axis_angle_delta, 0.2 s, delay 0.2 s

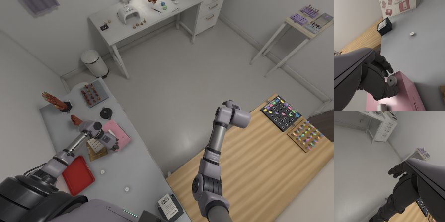R 597 -184 315, 0 0 -100, 100 0 0, 96, tips 15 -12 123, 26 105 124, 5 106 125, -16 106 122, -40 102 103. L 176 399 134, 2 0 -100, 25 97 0, 32, tips 15 -23 125, 23 -70 126, 5 -70 125, -11 -40 66, -27 -38 59. Base. Camera 212 21 1052, 34 14 -93, 38 -93 0

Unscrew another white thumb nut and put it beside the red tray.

right position: 0.0 0.0 0.0
left position: -0.1 0.1 -0.1; rotation: 0.02 0.02 -1.00 44.8; gripper: 3.2; thumb: 0.0 0.0 0.0; index: 0.0 0.1 0.0; middle: 0.0 0.1 0.0; ring: 0.0 0.0 -0.1; little: 0.0 0.0 0.0
base: 0.0 0.0 0.0
